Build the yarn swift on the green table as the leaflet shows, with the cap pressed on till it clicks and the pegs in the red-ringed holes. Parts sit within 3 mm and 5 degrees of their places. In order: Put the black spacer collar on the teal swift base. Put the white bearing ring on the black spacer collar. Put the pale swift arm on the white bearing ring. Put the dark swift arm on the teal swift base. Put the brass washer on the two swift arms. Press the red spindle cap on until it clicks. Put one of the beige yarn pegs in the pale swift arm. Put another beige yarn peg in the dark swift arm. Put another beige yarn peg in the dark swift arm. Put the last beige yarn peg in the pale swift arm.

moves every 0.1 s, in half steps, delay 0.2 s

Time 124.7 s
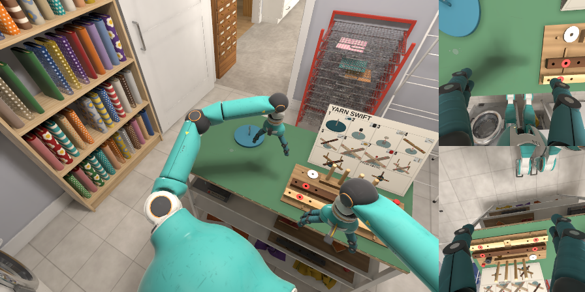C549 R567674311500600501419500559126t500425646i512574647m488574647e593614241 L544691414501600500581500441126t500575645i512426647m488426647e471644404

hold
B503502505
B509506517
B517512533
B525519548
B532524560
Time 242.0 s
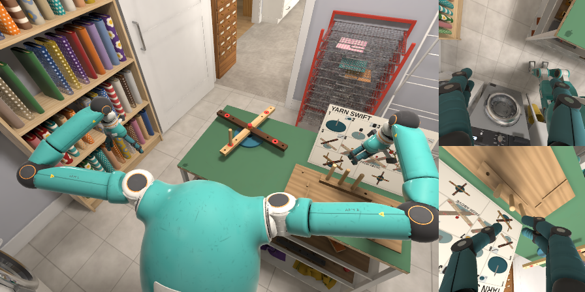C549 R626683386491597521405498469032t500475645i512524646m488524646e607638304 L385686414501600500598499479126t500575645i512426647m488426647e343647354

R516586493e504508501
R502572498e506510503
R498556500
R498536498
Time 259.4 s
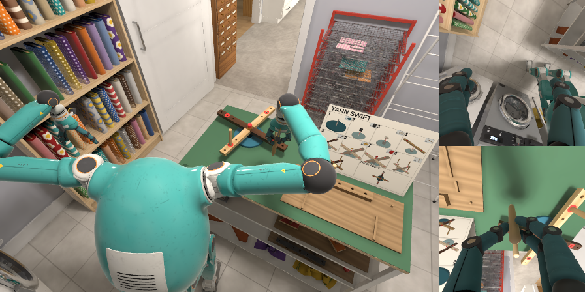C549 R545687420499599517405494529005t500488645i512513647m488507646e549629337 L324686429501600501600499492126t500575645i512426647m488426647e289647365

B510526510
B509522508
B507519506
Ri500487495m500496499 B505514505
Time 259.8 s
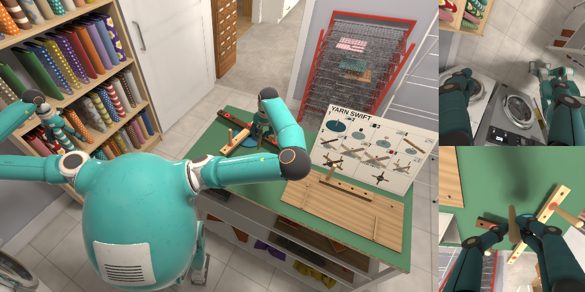C549 R533687428498599517404494526005t500488645i512513647m488507646e541629344 L311686431501600501600499495126t500575645i512426647m488426647e279647366

B504510504
B503506502
hold
hold
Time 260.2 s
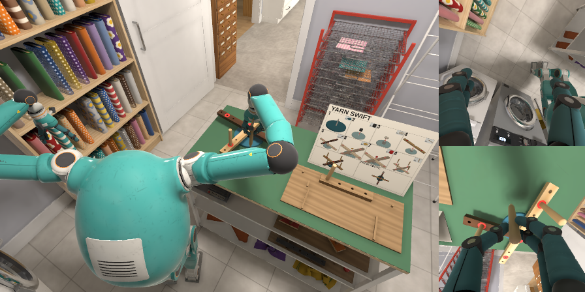C549 R525687433498599517403494525005t500488645i512513647m488508646e534629349 L303686432501600501600499497126t500575645i512426647m488426647e272647367

hold
hold
hold
R493496517
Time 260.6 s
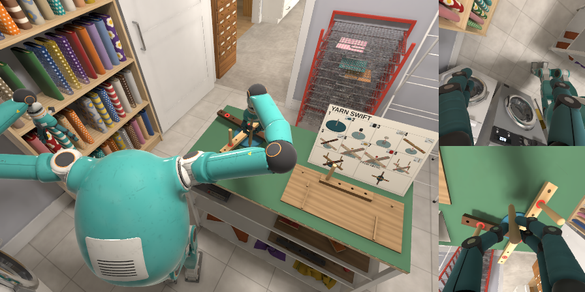C549 R525687433498599517403494525005t500488645i512513647m488508646e534629349 L303686432501600501600499497126t500575645i512426647m488426647e272647367

R487490536
R482488556
R476488567
R471490580t500509497m500497499
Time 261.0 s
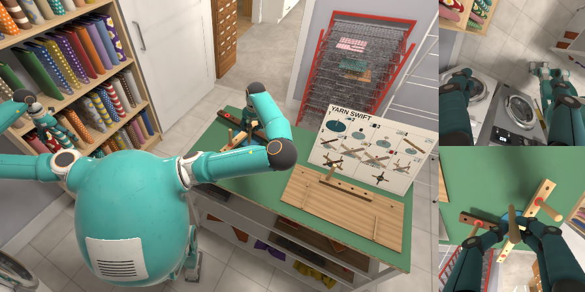C549 R523685438498599517403494525005t500488645i512513647m488508646e537631357 L303686432501600501600499497126t500575645i512426647m488426647e272647367

R470492588
R469494594t500509496
R467496596
R467498596t500510495i500487494m500496498e493576629
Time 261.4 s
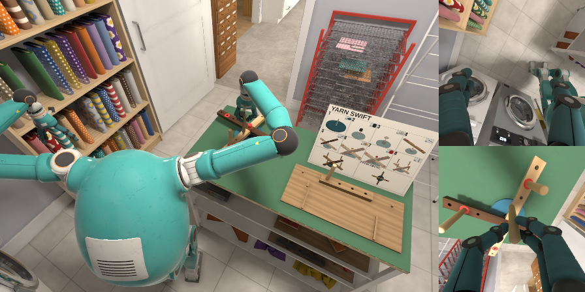C549 R518683453498599517403494524005t500488645i512513647m488508646e542638374 L303686432501600501600499497126t500575645i512426647m488426647e272647367

R464502597t500511495i500486494e474554623
R461504595t500512495m500495498
R459510592t500513494i500485493m500494498
R460514586t500514494i500484493e455510583
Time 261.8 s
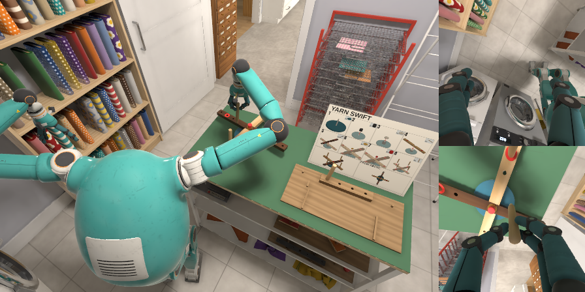C549 R510682477497599517403493525005t500488645i512513647m488507646e539656408 L303686432500600501600500497126t500575645i512426647m488426647e272647367

R463516579e455502567
R468518563t500513494
R475524550
R486526530
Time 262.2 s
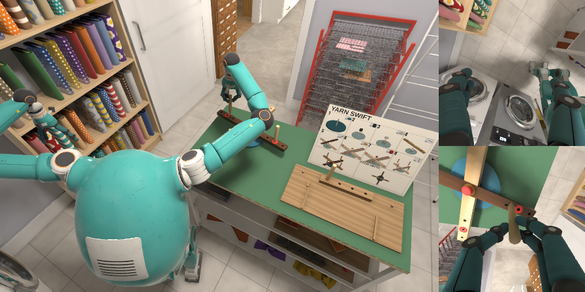C549 R502685493497599516403493525004t500488645i512513647m488507646e531658421 L303686432501600500600500497126t500575645i512426647m488426647e272647367

R493526515
R499516504
R500506500
R500502500
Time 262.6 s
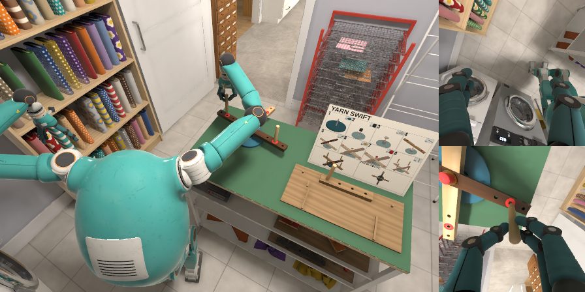C549 R499690500497599517403493525004t500488645i512513647m488507646e527661427 L303686432501600501600499497126t500575645i512426647m488426647e272647367

hold
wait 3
R500502498
R501504496502500498500
R501506494504500499500
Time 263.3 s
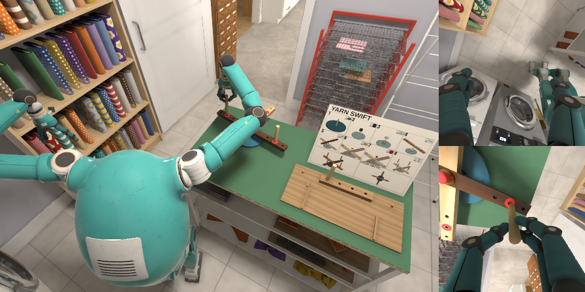C549 R498691500497598517403493525004t500488645i512513647m488507646e527661426 L303686432501600501600499497126t500575645i512426647m488426647e272647367

R501508494507498497500
R501510496
R500510498
R500510500
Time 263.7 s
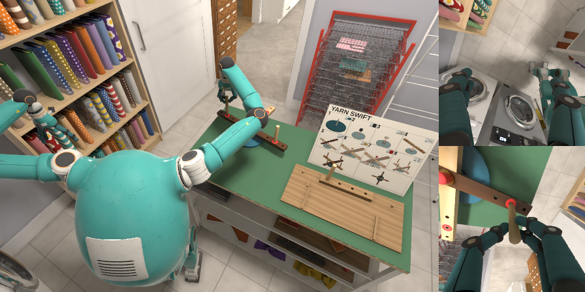C549 R499692499499598520403494524004t500488645i512513647m488507646e529662424 L303686432501600501600499497126t500575645i512426647m488426647e272647367

R500510502
R500510500
R500510500
R500510500
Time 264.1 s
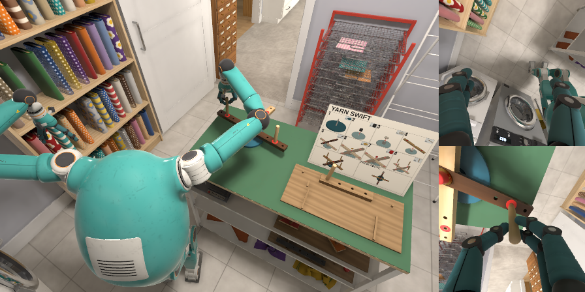C549 R499694499499598521403494524004t500488645i512513647m488507646e530662424 L303686432501600501600499497126t500575645i512426647m488426647e272647367

R500510500
R500512500
R500510500
R500508500
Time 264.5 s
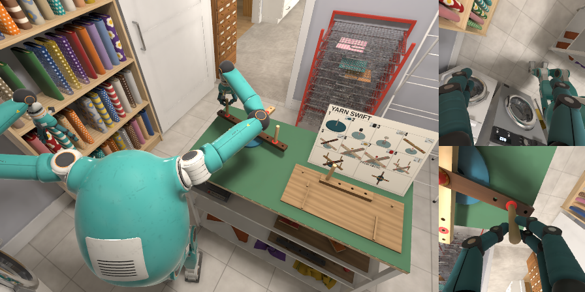C549 R499697499499598520403494524004t500488645i512513647m488507646e530663423 L303686432501600501600499497126t500575645i512426647m488426647e272647367

hold
hold
hold
Rt500506498i500492497m500498499
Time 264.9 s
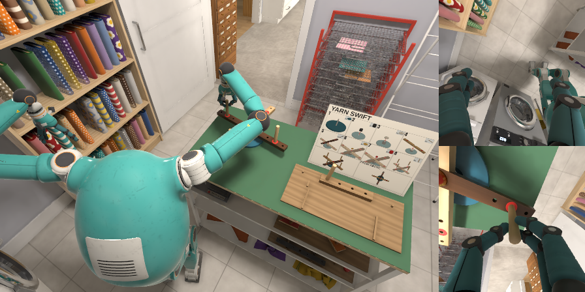C549 R499698499499598521403494524004t500488645i512513647m488507646e530664423 L303686432501600501600499497126t500575645i512426647m488426647e272647367

Rt500499500i500499500m500499500
Rt500498500i500501500m500502500
Rt500498500i500503500m500503500
Rt500497500i500504500m500505500
Rt500492499i500508499m500512500
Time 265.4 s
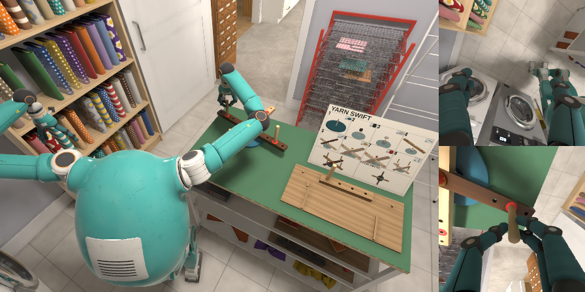C549 R499698499499598520403494524009t500486645i512515647m488509646e530664423 L303686432501600501600499497126t500575645i512426647m488426647e272647367

Rt500489500i500511499m500515500
Rt500492500i500507499m500512500
Ri500503500
hold
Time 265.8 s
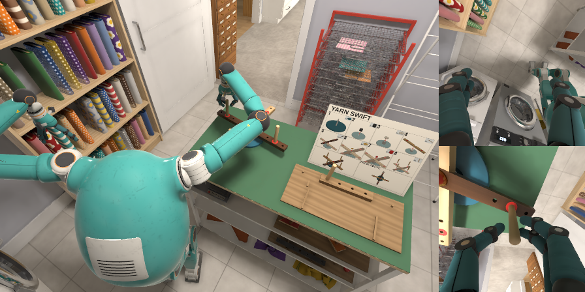C549 R499698499499598520403494524030t500476645i512524646m488522646e530664423 L303686432501600501600499497126t500575645i512426647m488426647e272647367

R500490500
R500470500
R503448496
R507434493
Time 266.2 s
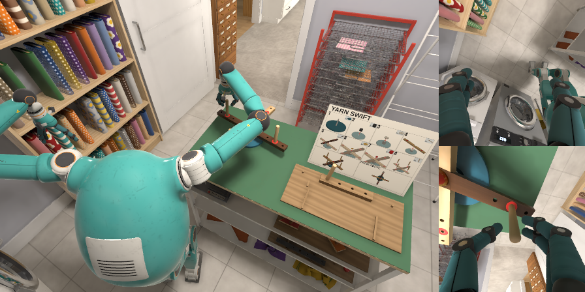C549 R499697499499598520403494524032t500475645i512524646m488524646e530664423 L303686432501600501600499497126t500575645i512426647m488426647e272647367

R524430480
R548434460502500498500
R565442443504498499500
R571452435
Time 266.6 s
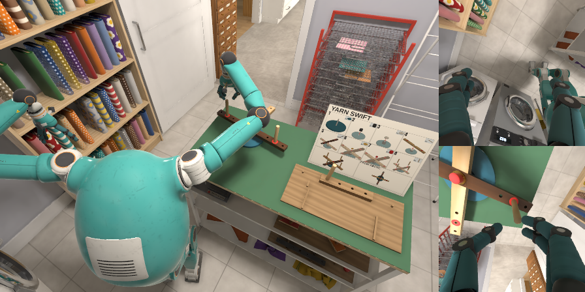C549 R504681495499598521403494524032t500475645i512524646m488524646e531657421 L303686432501600500600499497126t500575645i512426647m488426647e272647367

R573462432502498498500
R576472430502498498500
R578480427
R578486427502498498500
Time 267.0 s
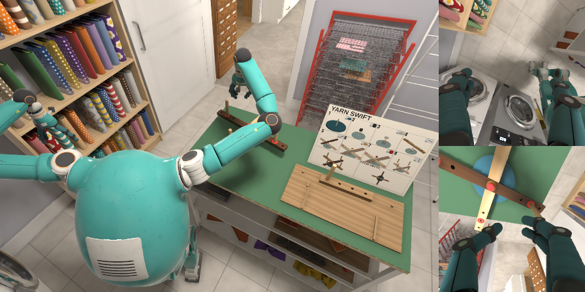C549 R518674482500597524403495522032t500475645i512524646m488524646e538653409 L303686432501600501600499497126t500575645i512426647m488426647e272647367

R576490426
R579494425502498498500
R577496424502496498500
R579496423
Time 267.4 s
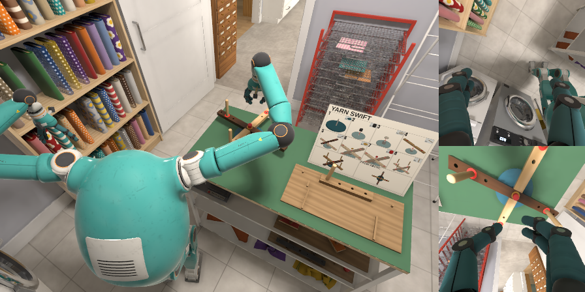C549 R536671465501597526402496520032t500475645i512524646m488524646e543643381 L303686432501600501600499497126t500575645i512426647m488426647e272647367

R577498424502498498500e483464414
R578500427502498498500e483476424
R579504425502498498500e484484432
R577506424502498498500
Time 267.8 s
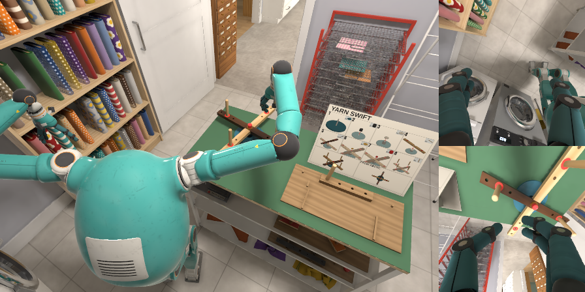C549 R551670450502596528402496518032t500475645i512524646m488524646e541636365 L303686432501600501600499497126t500575645i512426647m488426647e272647367

R577506424502498498500
R579508425502498498500
R576512426502498498500
R576516426502498498500e494510468
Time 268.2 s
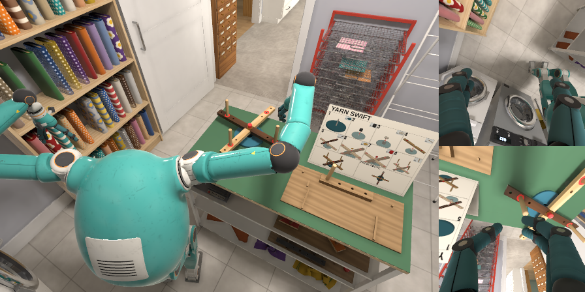C549 R568672434502595530401497517032t500475645i512524646m488524646e537633352 L303686432501600501600499497126t500575645i512426647m488426647e272647367

R576520426500498498500e498516475
R576524428500498498500
R574532430
R571540434
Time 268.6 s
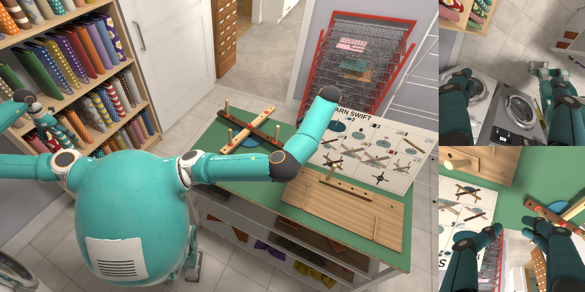C549 R584676419502595532401497515032t500475645i512524646m488524646e535635345 L303686432501600501600499497126t500575645i512426647m488426647e272647367

R569546435
R568552439
R563562442e517532509
R556570447
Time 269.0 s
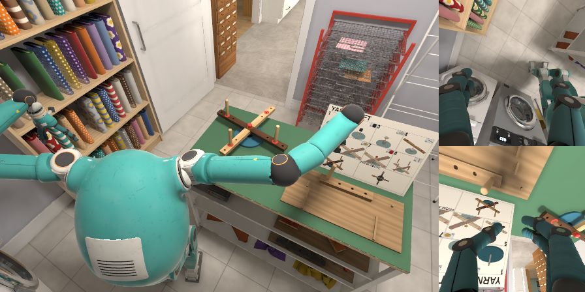C549 R600685404502595532401498515032t500475645i512524646m488524646e537638344 L303686432501600501600499497126t500575645i512426647m488426647e272647367

R541576463
R522576482
R505566495
R500552500
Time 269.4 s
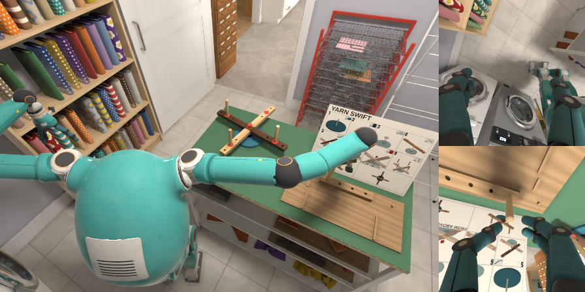C549 R610702395503595532401498515032t500475645i512524646m488524646e540646347 L303686432501600501600499497126t500575645i512426647m488426647e272647367

R500534498
R500516500
hold
R500500500
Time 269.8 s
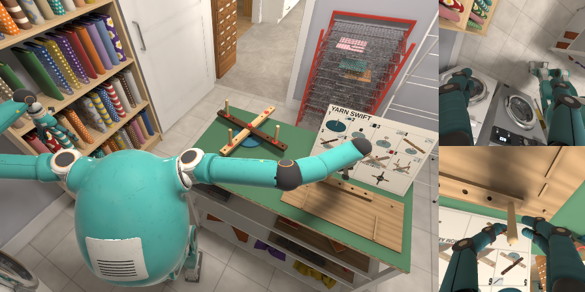C549 R610710395503595532401498515032t500475645i512524646m488524646e541648346 L303686432501600501600499497126t500575645i512426647m488426647e272647367

R500500500
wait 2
R502500502
R505502505
hold
R502500502
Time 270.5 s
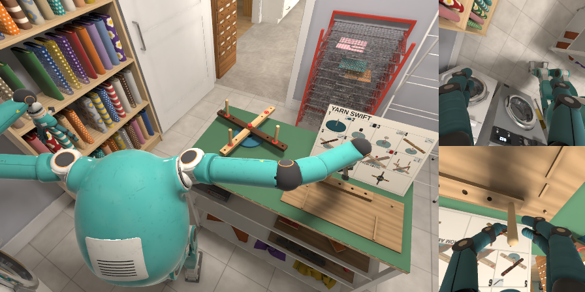C549 R611710395503595532401498515032t500475645i512524646m488524646e541648346 L303686432501600501600499497126t500575645i512426647m488426647e272647367

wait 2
Rt500504500i500497500m500497500
Rt500505500i500496500m500496500
Ri500496500
Rt500505500i500496500m500496500
